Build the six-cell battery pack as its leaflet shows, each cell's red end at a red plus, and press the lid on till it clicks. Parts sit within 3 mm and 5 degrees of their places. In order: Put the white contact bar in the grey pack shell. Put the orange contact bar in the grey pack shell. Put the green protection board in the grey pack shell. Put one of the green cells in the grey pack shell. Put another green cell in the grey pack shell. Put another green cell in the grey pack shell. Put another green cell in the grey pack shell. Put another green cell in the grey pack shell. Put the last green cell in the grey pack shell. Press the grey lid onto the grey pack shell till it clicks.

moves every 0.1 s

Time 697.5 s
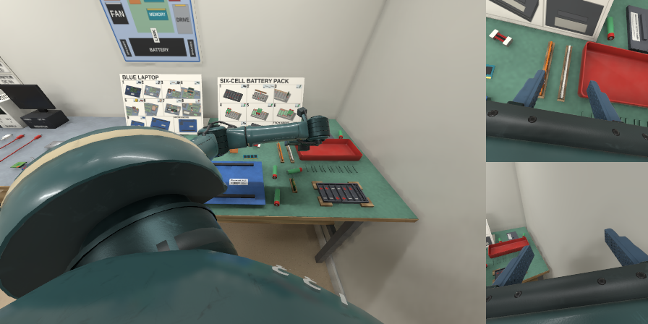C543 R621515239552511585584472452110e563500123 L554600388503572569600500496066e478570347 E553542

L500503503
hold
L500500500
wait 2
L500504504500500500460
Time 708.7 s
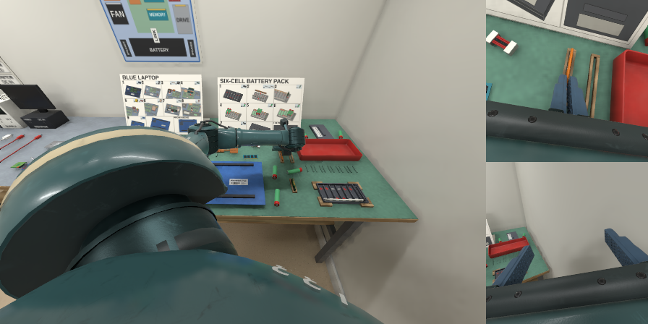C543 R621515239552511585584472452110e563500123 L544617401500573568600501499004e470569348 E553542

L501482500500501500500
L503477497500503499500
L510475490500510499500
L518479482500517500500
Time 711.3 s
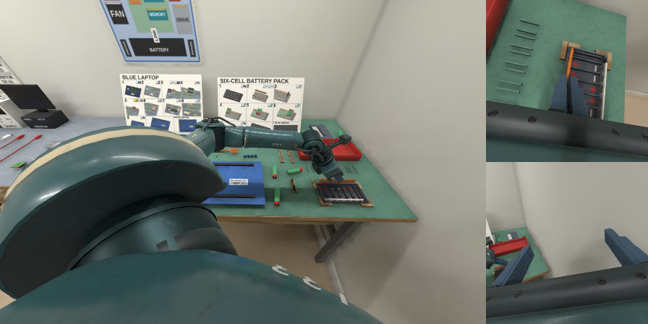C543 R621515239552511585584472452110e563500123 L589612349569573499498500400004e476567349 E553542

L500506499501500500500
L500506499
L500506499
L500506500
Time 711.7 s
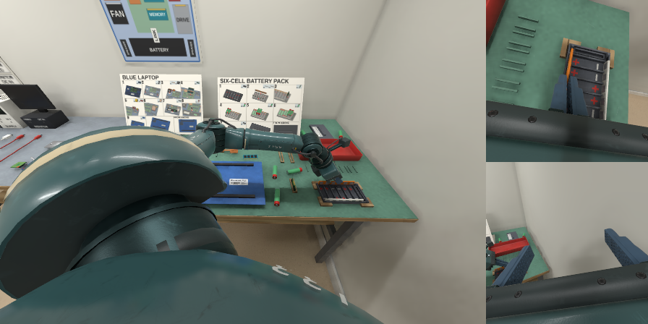C543 R621515239552511585584472452110e563500123 L589614348569573500498501400004e476568349 E553542

L500506500
L500505500
L500504500
L500503500
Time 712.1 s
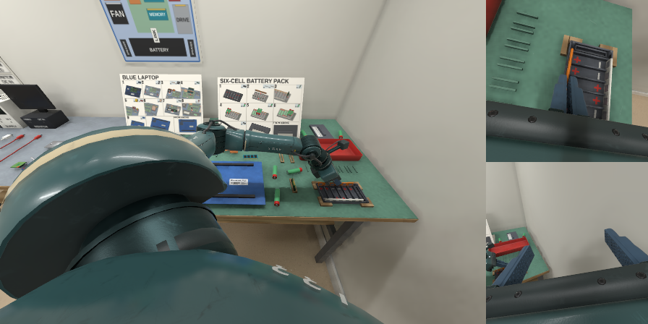C543 R621515239552511585584472452110e563500123 L589616348569573500498501400004e476569348 E553542

hold
hold
hold
L500500500500499500514
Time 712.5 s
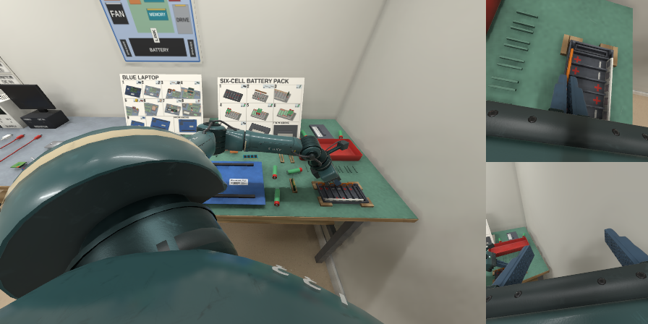C543 R621515239552511585584472452110e563500123 L589616348569573500498501400004e476569348 E553542

L500500500500499500512
L500500500500500500500
hold
L500498500
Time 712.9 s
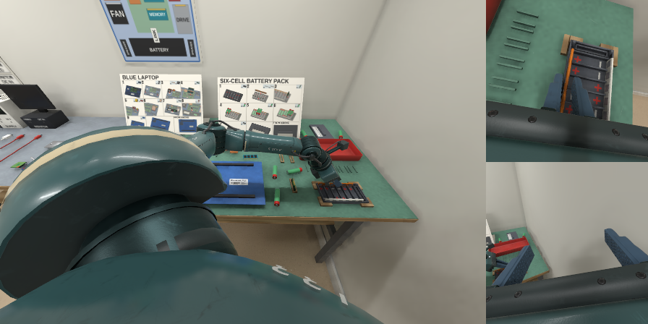C543 R621515239552511585584472452110e563500123 L589616348569573500499501400016e476569348 E553542

L500494500
L499488500500498500500e498492503
L497482500500495500500
L490481499500489500528
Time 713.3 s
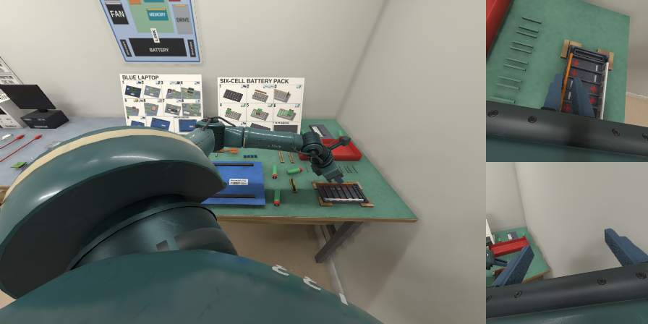C543 R621515239552511585584472452110e563500123 L588611348569573504504501400017e476566349 E553542

L482484499500479501500
L474489498499470501500
L468492498499462501500
L464495497500457501500
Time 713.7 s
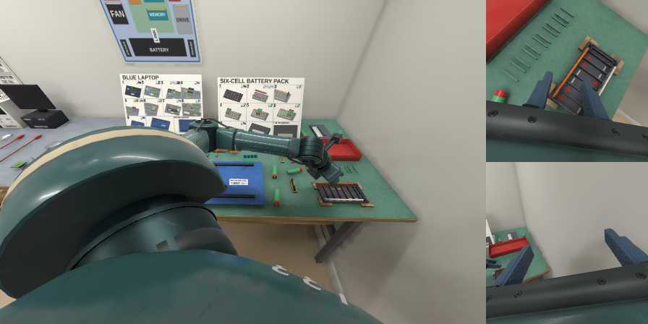C543 R621515239552511585584472453110e563500123 L576606347560573533547501412044e471567349 E553542

L462496497500455501500
L460497496500455501500
L459497495500455501500e522503497
L460497493499457501500e526490501
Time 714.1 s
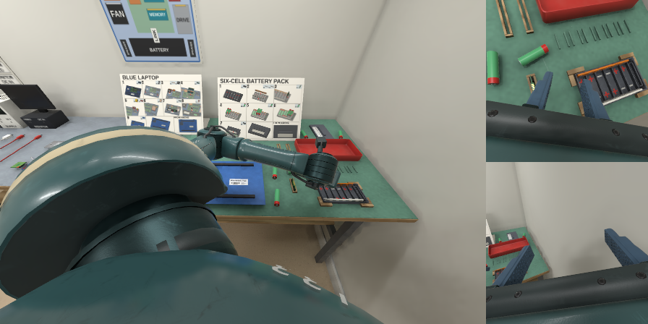C543 R621515239552511585584472452110e563500123 L560605345529574561591500458044e477572347 E553542

L463496494500461501500e525484503
L470497494500468501500e520488502
L479499495500478501500e515485503
L488500497499487501500e510483504
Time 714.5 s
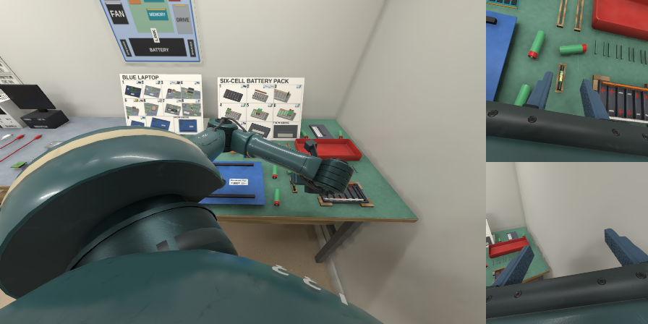C543 R621515239552511585584472452110e563500123 L549603343503574567600499496044e484566348 E553542

Le505488503
L498500500
L499501500500500501500
hold
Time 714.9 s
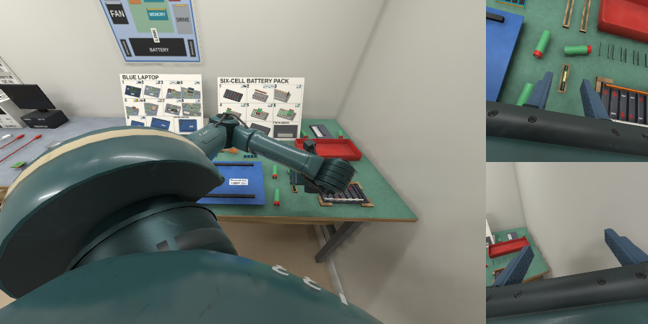C543 R621515239552511585584472452110e563500123 L548603343501574567600500499044e486563349 E553542

hold
L500505504500500500478e499496501
L501511508e498491503
L501520513e497489504
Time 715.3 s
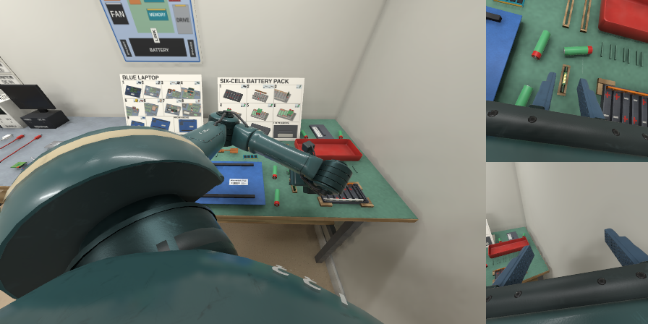C543 R621515239552511585584472452110e563500123 L548606345501574567600500499034e485561349 E553542

L500526516e496489504
L499525514e499491502
L500519509e500496501
L501513504
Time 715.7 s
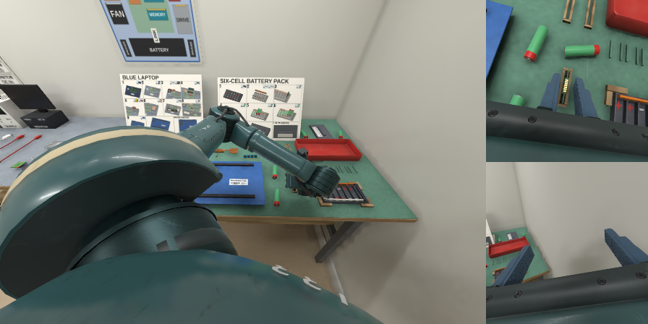C543 R621515239552511585584472452110e563500123 L548616350501574567600500499022e485558350 E553542

L500507502
L500503500
L500501500499500501478
hold
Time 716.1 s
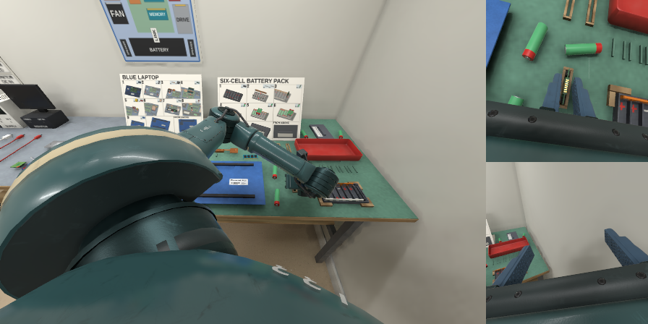C543 R621515239552511585584472452110e563500124 L548617351500575567600501499013e485559350 E553542

L500500500500500500500
L500500500
hold
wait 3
L500496500
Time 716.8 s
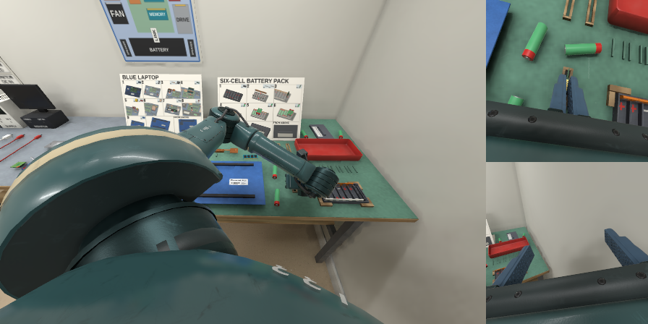C543 R621515239552511585584472452110e563500124 L548617351500574567600500499005e485559350 E553542

L500490500
L502481500
L505476499e505484502
L515476498e515481500
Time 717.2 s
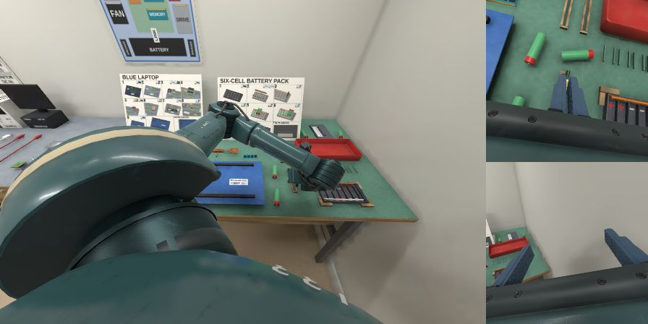C543 R621515239552511585584472452110e563500123 L549611350501574567600500499005e485555351 E553542

L527479496e526484496
L542486493500500500500
L553492490
L560496489
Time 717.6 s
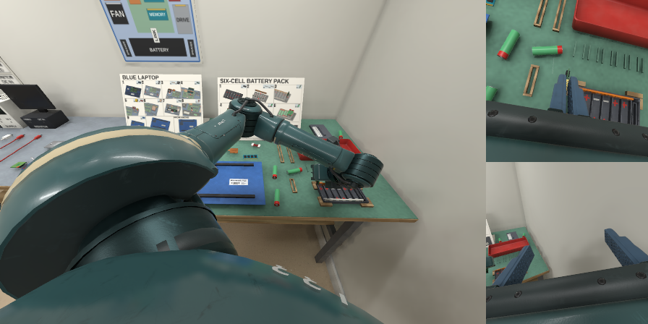C543 R621515239552511585583472452110e563500123 L565604348500574567600501499005e500551347 E553542

L562497489
L563498489501501498500
L562498489
L556501490
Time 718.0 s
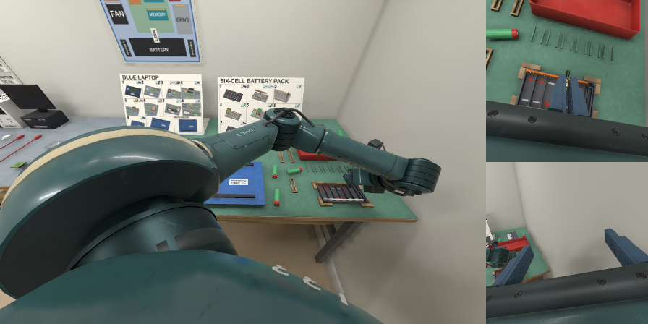C543 R621515239552511585583472452110e563500123 L594603343501574567600500499005e521552333 E553542

L547504492
L533510495
L520514497
L508514499
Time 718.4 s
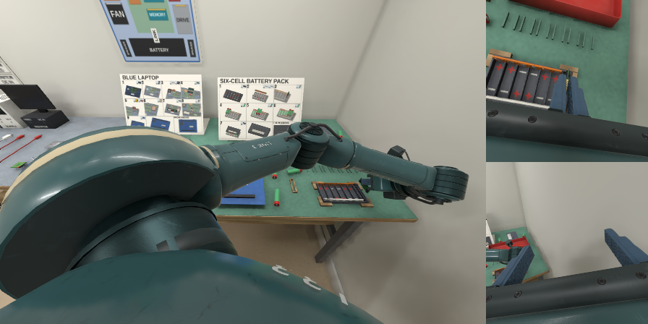C543 R621515239552511585583472452110e563500124 L606608341501574567600500499005e532554320 E553542

L502510500
L500506501
hold
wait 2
L500501500
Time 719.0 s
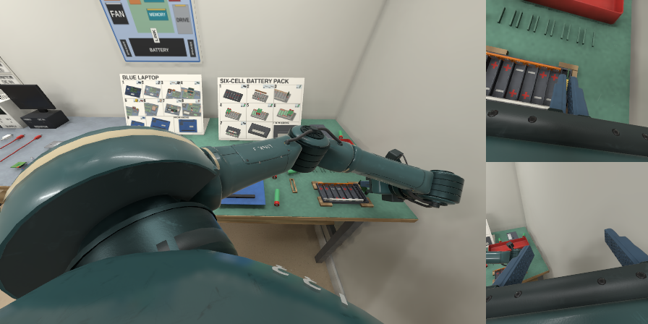C543 R621515239552511585584472452110e563500123 L606610341502574567600499498005e533555319 E553542

L500502500
L500504499
L500505499
L500506499
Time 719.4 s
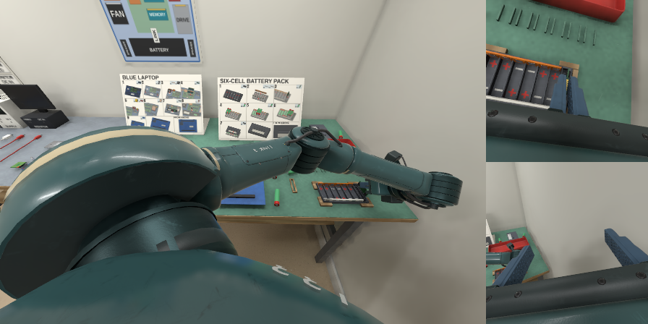C543 R621515239552511585584472452110e563500123 L606611341502574567600499498005e533556319 E553542

L500506500
L500506500
L500506500
L500506499
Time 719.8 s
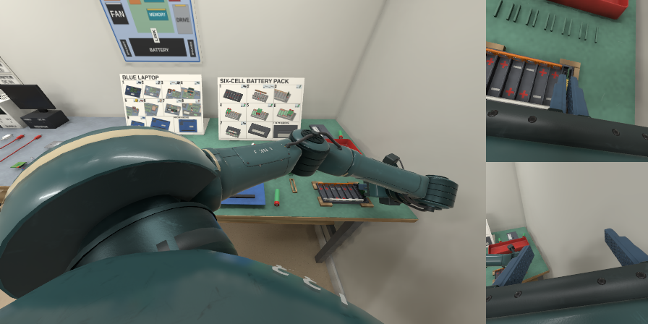C543 R621515239552511585584472452110e563500123 L606614341502574567600499498005e533557318 E553542

L500506499
L500506500
L500505500
L500503500
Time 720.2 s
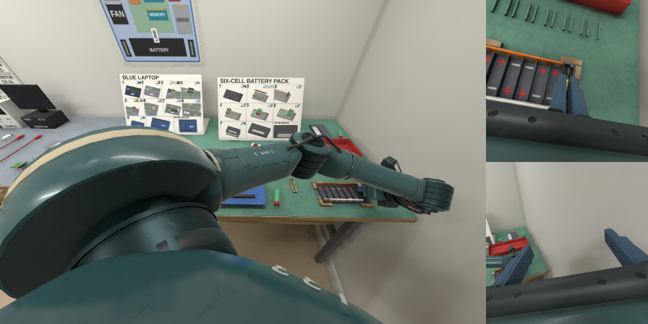C543 R621515239552511585584472452110e563500123 L606616341502574567600499498005e533559317 E553542

hold
hold
L500500500500500500514
L500500500500500500510
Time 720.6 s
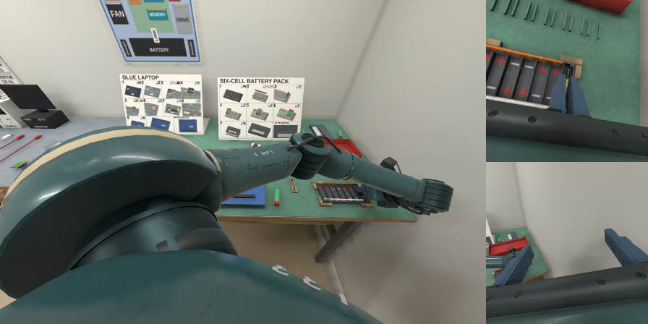C543 R621515239552511585584472452110e563500123 L606616341502574567600499498011e533559317 E553542

hold
hold
hold
L500497500
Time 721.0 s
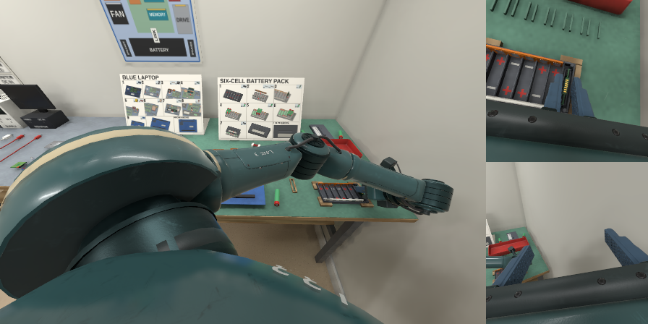C543 R621515239552511585584472452110e563500123 L606616341502574567600499498015e533559317 E553542

L500493500
L499487501499502500500
L498482502498506500540
L494483505496515500540
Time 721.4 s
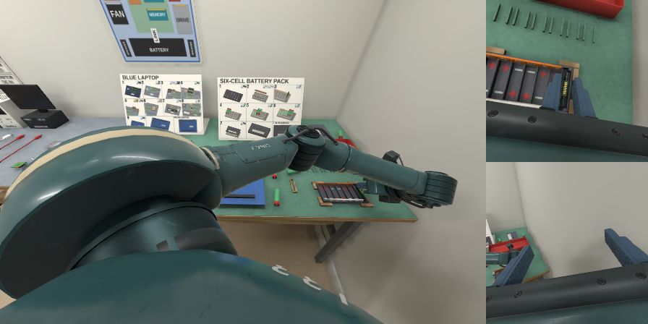C543 R621515239552511585584472453110e563500123 L605610341506575566600499492023e531556321 E553542

L488488508494524501540
L482494510492533503540
L479498510490539504539
L477501510490542506500
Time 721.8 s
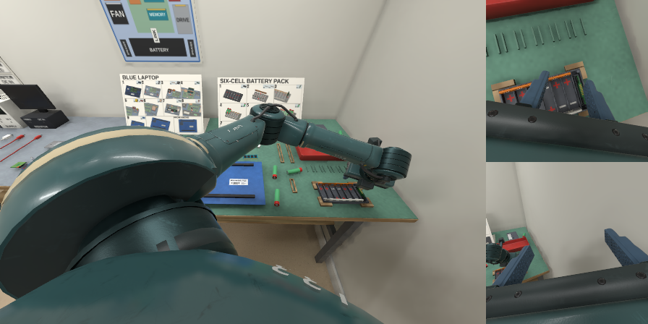C543 R621515239552511585584472453110e563500123 L598608345530583547584500446059e513552339 E553542

L476502509490544507500
L475501509492544509500
L473501510493544509500e462492516
L472501511495543510500e470492511
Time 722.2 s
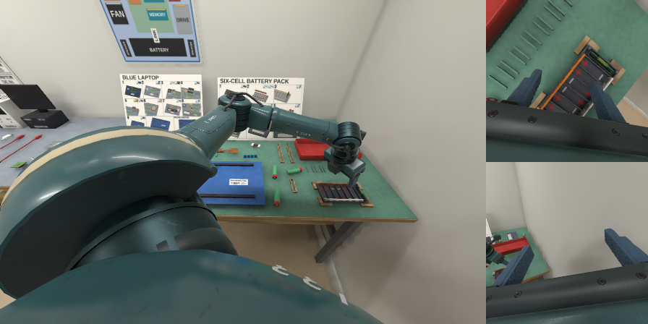C543 R621515239552511585584472453110e563500123 L587609349539591515536500407075e494549350 E553542

L471500512497543511500
L470500511499544511500
L470500512500544511500
L469501513502544511500
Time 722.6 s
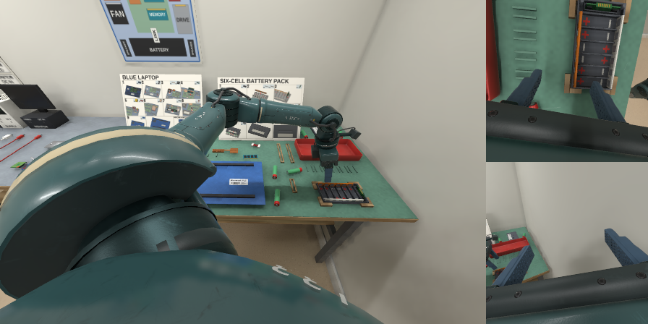C543 R621515239552511585584472452110e563500123 L575609354526596493475500403075e486548352 E553542

L469501514504544511500
L469500515506544510500
L469500516508544509500
L471500516508542507500
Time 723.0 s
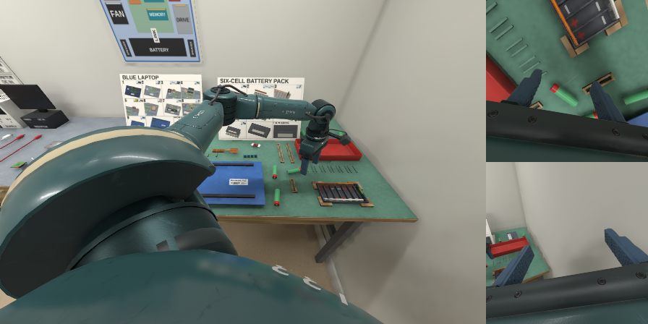C543 R621515239552511585584472452110e563500123 L563609359509599491428500431075e484546352 E553542

L474500515508538506500
L480500512507530504500
L487500508505520502500
L493500505502510501500
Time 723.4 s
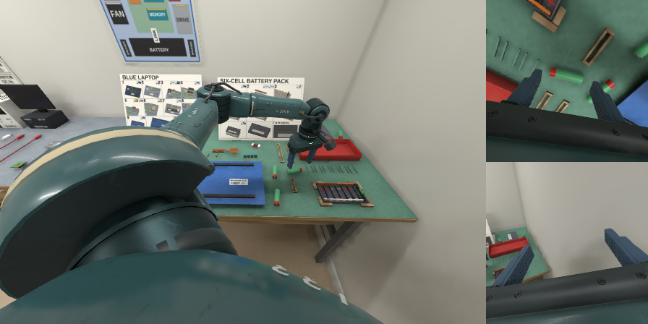C543 R621515239552511585584472452110e563500123 L554609364500600499405500470075e481545353 E553542

L498500502501504501500
hold
hold
L500504500
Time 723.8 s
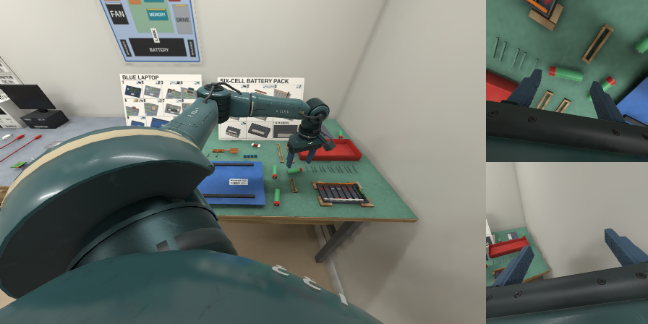C543 R621515239552511585584472452110e563500123 L554609365500600500404500471075e480545353 E553542

L499509501
L499516501
L500519500
L500519499
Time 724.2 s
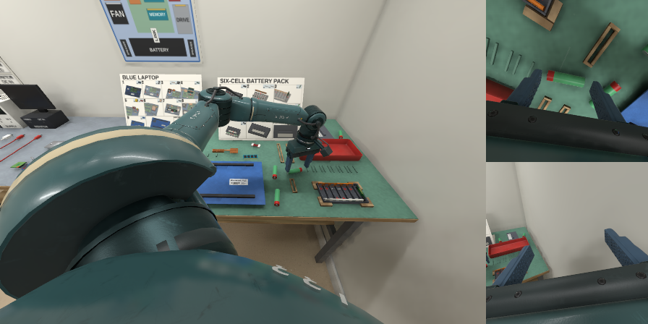C543 R621515239552511585584472452110e563500123 L554615365500600500404500471075e481547353 E553542

L500514499e500502499
L500509499
L501505499
L500503500
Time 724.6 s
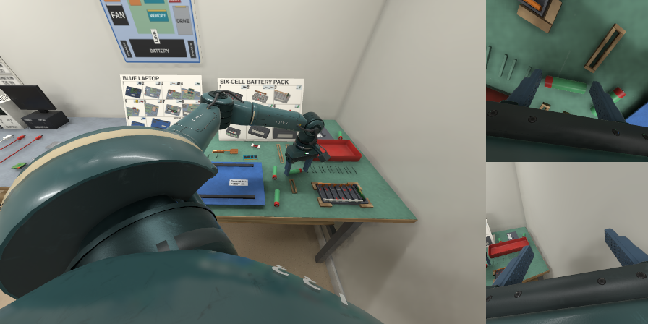C543 R621516239552511585584472452110e564501123 L554620364500600500404500471075e482549352 E553542

L500501500500500499478
hold
hold
hold
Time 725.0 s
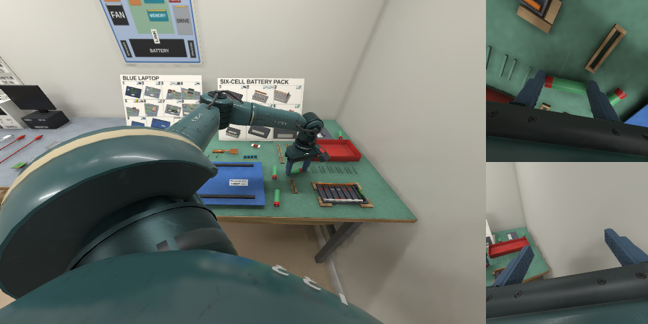C543 R621516239552511585584472452110e564501123 L554620364501600500404500471064e481549352 E553542

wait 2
L500495500
L500489500
L501480499500498500500
L502475497498496500500
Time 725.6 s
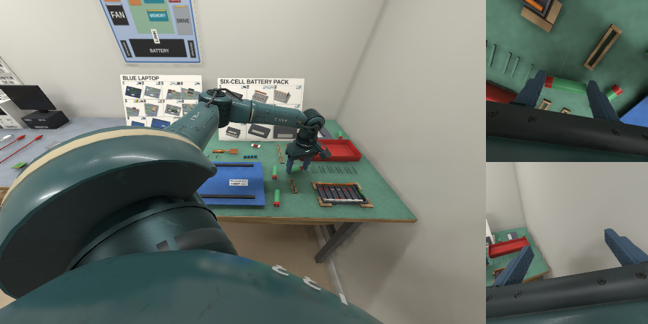C543 R621516239552511585584472452110e564501123 L554617364500600500404500471064e481548353 E553542

L505475492494490498500
L510478486490482496500
L514486478486473492500
L519492473484467489500
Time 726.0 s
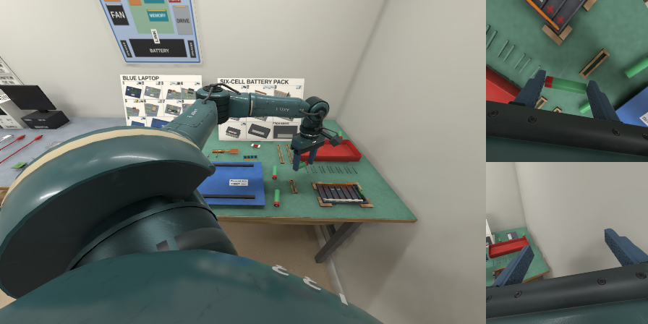C543 R621516239552511585584472452110e564501123 L557607360506599491412501453064e479546353 E553542

L521495472484463486500
L523494473485462483500
L522494474487461481500e472504501
L522495477490462480500
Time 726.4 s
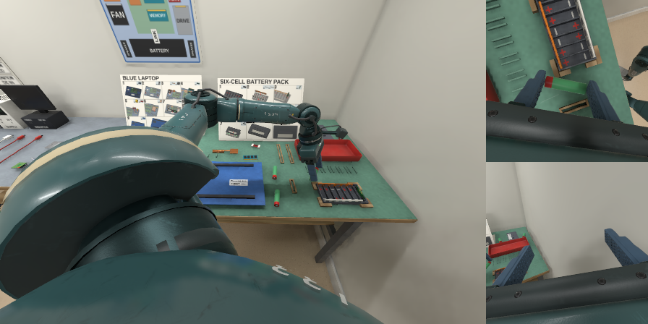C543 R621515239552511585584472453110e564500123 L567604347540590481454501411064e470549353 E553542

L520498480494466481500
L516502483496471483500
L511508487497480488500
L506513492498489493500
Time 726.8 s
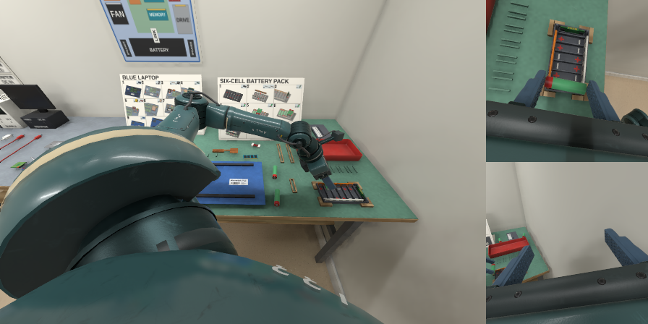C543 R621515239552511585584472452110e563500124 L574605340564576497494501400064e465551353 E553542

L503514497500495497500
L501511499
hold
L499502500
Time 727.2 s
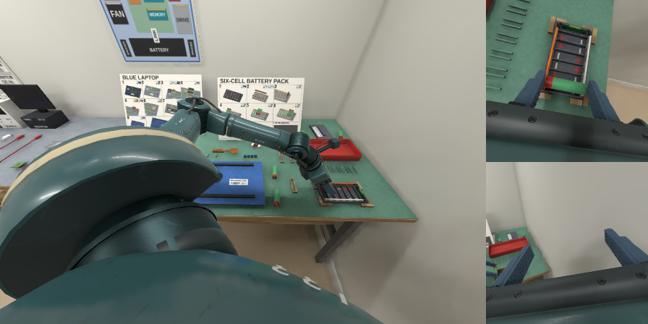C543 R621515239552511585584472452110e563500123 L575609339567575500499501400064e465553353 E553542

hold
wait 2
L500501501499500500500
L500502501498500500500
L500504500
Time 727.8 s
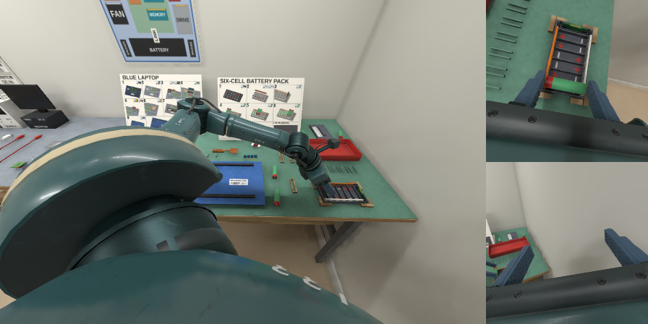C543 R621515239552511585584472452110e563500123 L574609340567575499499500400064e465554353 E553542

L500506500499501500500
L500506500499501500500
L500506501499500500500
L500506500
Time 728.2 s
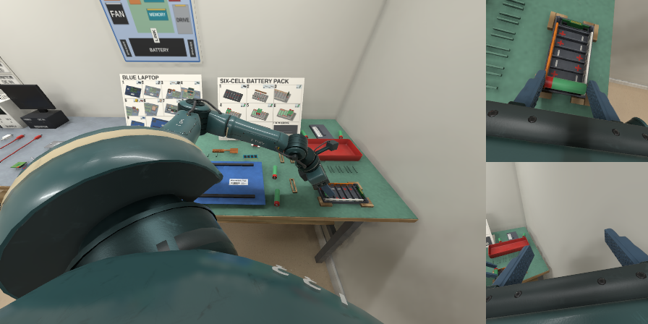C543 R621515239552511585584472452110e563500123 L574612340567575497498498400064e465554352 E553542

L500506499
L500506499
L500505500
L500504501
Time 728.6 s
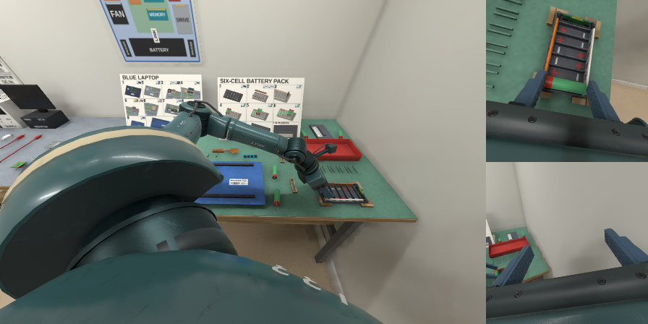C543 R621515239552511585584472452110e563500123 L574614340567575497498498400064e466556352 E553542

L500503500
L500502500
hold
hold
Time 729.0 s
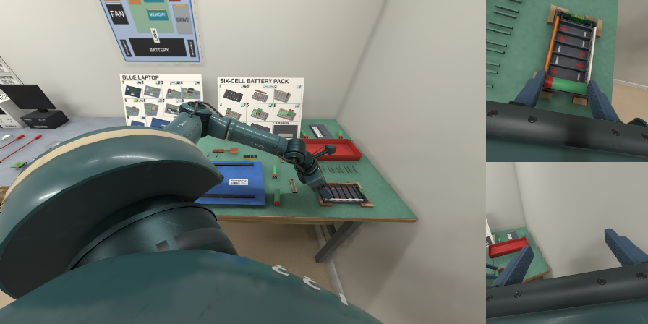C543 R621515239552511585584472452110e563500123 L574615340567575497498498400064e466556352 E553542

L500500500500500500514
L500500500500500500510
hold
hold
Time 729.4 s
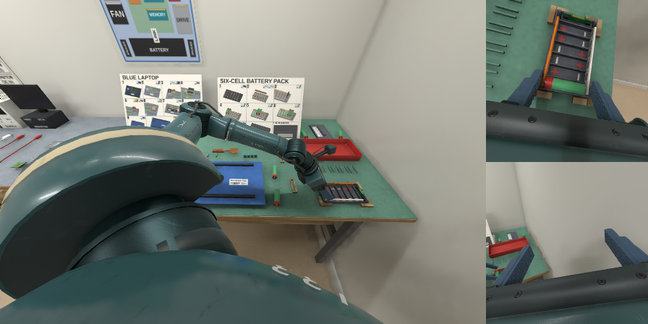C543 R621515239552511585584472452110e563500123 L574615340567575497498498400074e466556352 E553542

hold
L500497500
L500493500
L497487500500500501500
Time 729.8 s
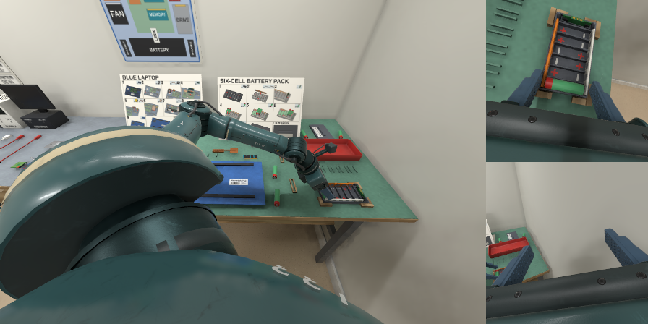C543 R621515239552511585584472452110e563500123 L574614340567575497498498400074e466555352 E553542

L492482500
L479482500500498503500
L463487501500497506500
L449493502500496508500
